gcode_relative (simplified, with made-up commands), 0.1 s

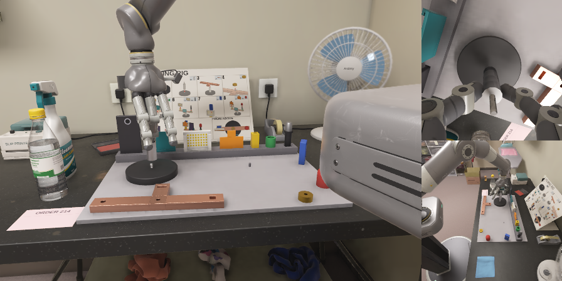R 686 211 129, -5 0 -100, -100 -4 5, 20, tips 0 -23 175, 30 99 175, 0 21 177, -30 99 175. Camera -33 357 330, 87 -39 -30, -42 -91 -2

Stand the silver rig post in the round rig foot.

G91 G1 X-0.3 Y0.4 Z-0.5 A0.0 B0.0 C0.0 S5.3
